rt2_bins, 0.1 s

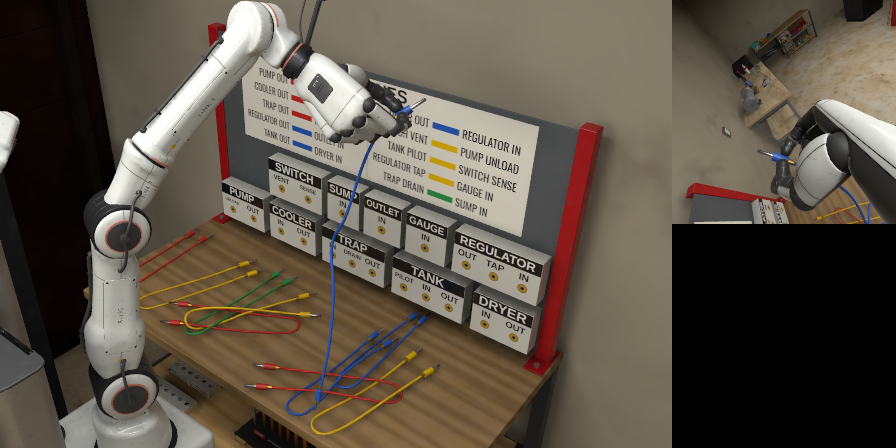R 483 -349 739, 78 -39 -49, -56 -79 -27, 0, tips 25 51 154, 26 79 157, 9 64 89, -14 61 79, -31 60 72. Base. Camera -509 -989 1251, 66 53 -53, 62 -78 0

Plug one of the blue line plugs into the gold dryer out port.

0 128 128 128 128 128 128 254 128 128 128 128 128 128 128 128 128 128 128 128 128 128 128 128 128 128
